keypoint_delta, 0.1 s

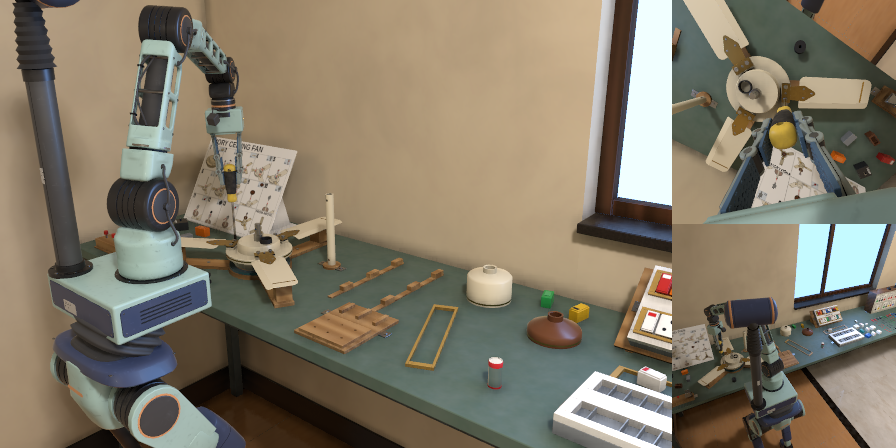R -299 434 1744, 2 100 -2, -100 2 -7, 31. Base. Camera 689, -1 31 95, 100 3 0

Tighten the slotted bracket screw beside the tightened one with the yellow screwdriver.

R500497500491500500509500500
